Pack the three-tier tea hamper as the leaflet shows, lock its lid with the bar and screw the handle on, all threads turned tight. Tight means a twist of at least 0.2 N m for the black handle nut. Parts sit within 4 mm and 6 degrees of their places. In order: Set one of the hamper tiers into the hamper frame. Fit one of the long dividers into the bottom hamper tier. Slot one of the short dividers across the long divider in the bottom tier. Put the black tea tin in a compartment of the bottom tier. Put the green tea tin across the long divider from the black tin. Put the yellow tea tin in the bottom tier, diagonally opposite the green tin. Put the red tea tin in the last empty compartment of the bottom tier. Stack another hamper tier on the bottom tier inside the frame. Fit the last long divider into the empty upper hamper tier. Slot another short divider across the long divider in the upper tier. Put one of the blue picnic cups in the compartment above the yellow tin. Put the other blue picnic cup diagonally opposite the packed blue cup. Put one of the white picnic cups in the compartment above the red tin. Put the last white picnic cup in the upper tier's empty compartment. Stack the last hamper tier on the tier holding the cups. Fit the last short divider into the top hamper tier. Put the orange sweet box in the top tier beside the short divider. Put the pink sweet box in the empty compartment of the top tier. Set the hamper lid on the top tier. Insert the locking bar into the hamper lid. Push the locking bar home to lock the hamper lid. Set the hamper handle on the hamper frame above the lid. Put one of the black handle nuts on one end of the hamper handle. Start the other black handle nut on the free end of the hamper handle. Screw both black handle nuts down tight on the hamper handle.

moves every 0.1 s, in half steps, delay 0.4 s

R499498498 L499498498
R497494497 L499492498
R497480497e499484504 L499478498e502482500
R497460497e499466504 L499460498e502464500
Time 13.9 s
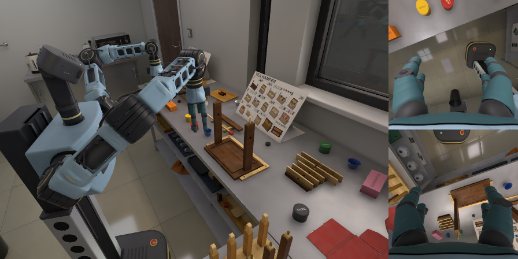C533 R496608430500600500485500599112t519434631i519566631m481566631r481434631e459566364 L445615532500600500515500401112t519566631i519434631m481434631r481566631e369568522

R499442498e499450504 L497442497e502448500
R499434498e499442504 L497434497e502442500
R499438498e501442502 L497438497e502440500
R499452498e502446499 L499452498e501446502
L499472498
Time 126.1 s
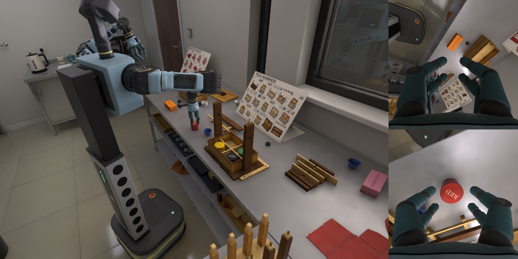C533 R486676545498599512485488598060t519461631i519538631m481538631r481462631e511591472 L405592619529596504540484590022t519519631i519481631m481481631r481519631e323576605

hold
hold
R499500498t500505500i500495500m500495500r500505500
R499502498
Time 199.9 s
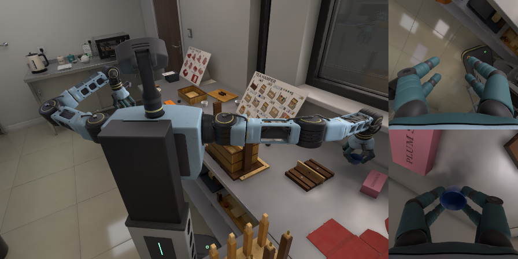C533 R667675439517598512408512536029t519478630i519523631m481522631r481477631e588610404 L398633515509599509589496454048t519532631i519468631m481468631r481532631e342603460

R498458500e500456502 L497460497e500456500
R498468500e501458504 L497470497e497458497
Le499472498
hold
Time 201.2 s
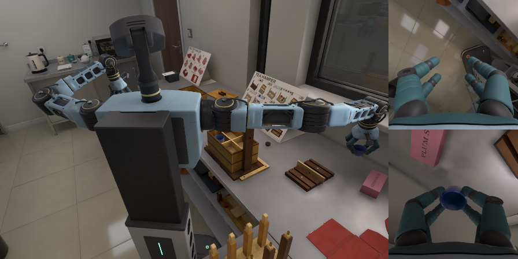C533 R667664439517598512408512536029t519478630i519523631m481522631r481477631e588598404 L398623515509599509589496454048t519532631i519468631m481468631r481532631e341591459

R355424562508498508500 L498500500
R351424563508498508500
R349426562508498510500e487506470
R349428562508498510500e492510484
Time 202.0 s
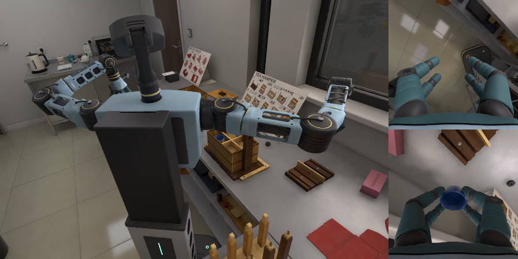C533 R634645455513597518407506536029t519478630i519523631m481522631r481477631e582600384 L398623515509599509589496454048t519532631i519468631m481468631r481532631e341591459

R349428564507498512500e519492542
R349428564507498512500e523490559
R349428562508496510500
R351428563508496510500
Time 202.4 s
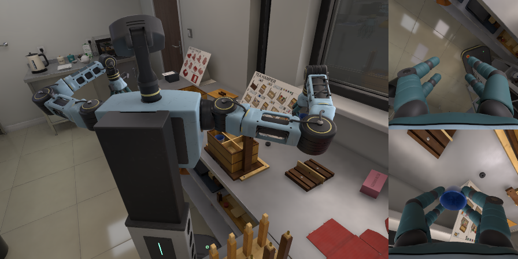C533 R611634465509597523407501536029t519478630i519523631m481522631r481477631e581600383 L398623515509599509589496454048t519532631i519468631m481468631r481532631e341591459

R351428563508496510500
R349428562508498510500
R349428564508498510500
R353430563508498510500
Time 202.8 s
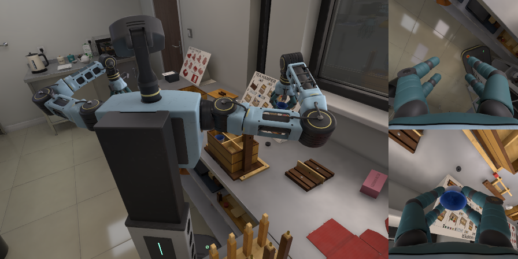C533 R588623476505596527407495536029t519478630i519523631m481522631r481477631e585599391 L398623515509599509589496454048t519532631i519468631m481468631r481532631e341591459

R369438555508498508500
R395450543506498508500
R430468526e493470554
R462482511503498505500
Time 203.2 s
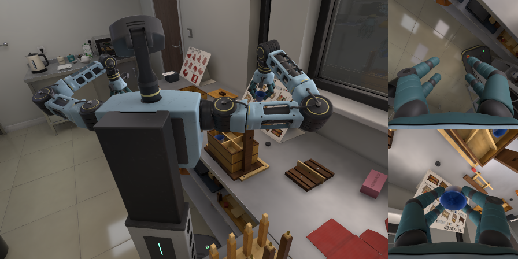C533 R566611486501595531407490534029t519478630i519523631m481522631r481477631e588593405 L398623515509599509589496454048t519532631i519468631m481468631r481532631e341591459

hold
hold
hold
hold
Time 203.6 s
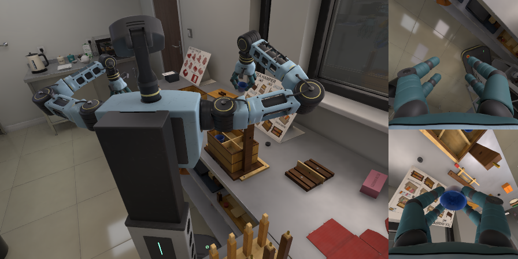C533 R549603494498594534407486533029t519478630i519523631m481522631r481477631e588587420 L398623516509599509589496454048t519532631i519468631m481468631r481532631e341591459

hold
hold
hold
R501500496
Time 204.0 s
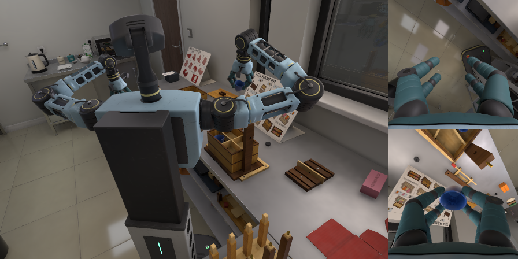C533 R547602495496594534407484533029t519478630i519523631m481522631r481477631e587586421 L398623515509599509589496454048t519532631i519468631m481468631r481532631e341591459

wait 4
B500501497
B501504491
B501508484
B502511477
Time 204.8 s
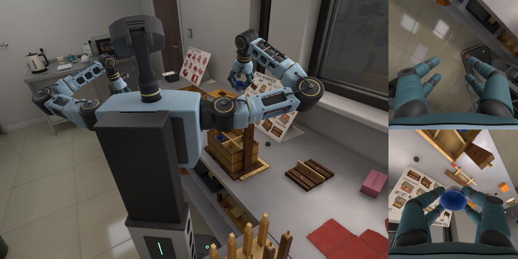C533 R547602495496594534407484533029t519478630i519523631m481522631r481477631e587586420 L398623515509599509589496454048t519532631i519468631m481468631r481532631e341591459

B502513470
B503516464
B503519458
B504522452
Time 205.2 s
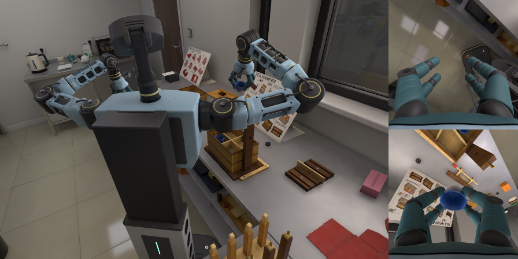C533 R548603493497594535408484536029t519478630i519523631m481522631r481477631e586586418 L400623518509599508587496451048t519532631i519468631m481468631r481532631e341591462

B504525445
B505528440
B505530435
B506531431
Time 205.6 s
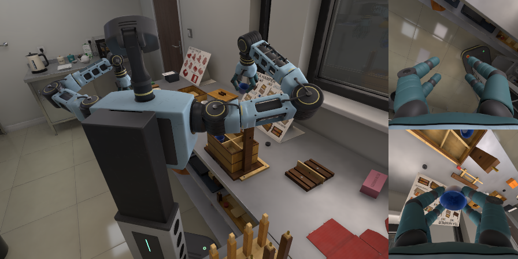C533 R550603485501594535412484545029t519478630i519523631m481522631r481477631e581586407 L406623526510599507582496442048t519532631i519468631m481468631r481532631e341591475

B507533426
B508535422
B508537419
B508538416
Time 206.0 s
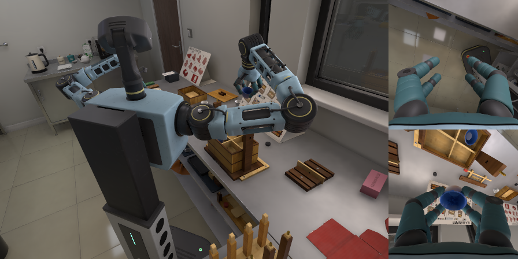C533 R552602472507594534421484560029t519478630i519523631m481522631r481477631e569586391 L417623537511599506570496429048t519532631i519468631m481468631r481532631e345591498

B508539414
Ri501486496m501486495r501515495 B508539412
B508540410
B509541409
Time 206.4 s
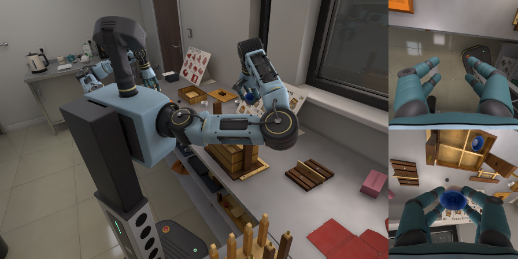C533 R551603455514594532437484576029t519478630i519523631m481522631r481477631e551586372 L434623548512599503553496415048t519532631i519468631m481468631r481532631e355591526

Ri501486496m501486495r501515495 B509541409
Ri501486496m501486496r501515496 B509541410
Ri501486496m501486496r501515496 B509540410
Ri501486496m501486496r501515496 B509540411
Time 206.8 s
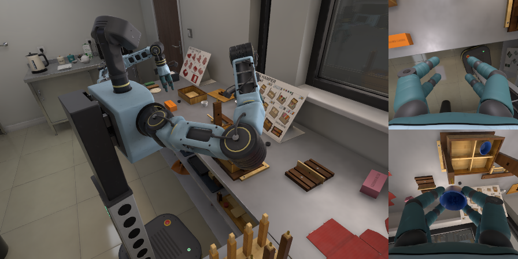C533 R546602436522594527458484589029t519478630i519523631m481522631r481477631e525586356 L455623556512599500530496405048t519532631i519468631m481468631r481532631e373591554

Ri501486496m501486496r501515495 B508539413
Ri501486496m501486496r501515495 B508538416
Ri501486496m501486496r501515495 B508536419
Ri501486496m501486495r501515495 B507535422
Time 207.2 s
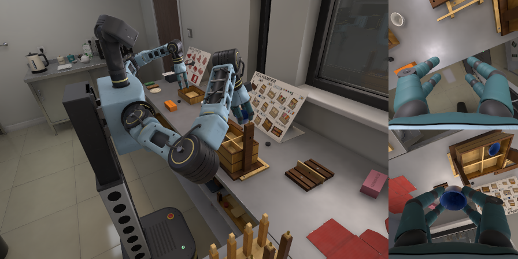C533 R535602420528594520482484597029t519478630i519523631m481522631r481477631e495586348 L479623559512599497505496400048t519532631i519468631m481468631r481532631e398591577

Ri501486496m501486495r501515495 B506534426
Ri501486496m501486495r501515495 B506532430
Ri501486496m501486496r501515496 B506529435
Ri501486496m501486496r501515496 B505527440
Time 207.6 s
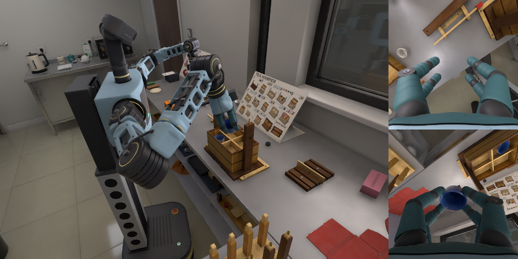C533 R523602407532594513505484599029t519478630i519523631m481523631r481477631e466586347 L500623555511599494481496402048t519532631i519468631m481468631r481532631e427591593

Ri501486496m501486496r501515496 B504525446
Ri501486496m501486496r501515495 B504522451
Ri501486496m501486496r501515495 B504519457
Ri501486496m501486496r501515495 B503517463
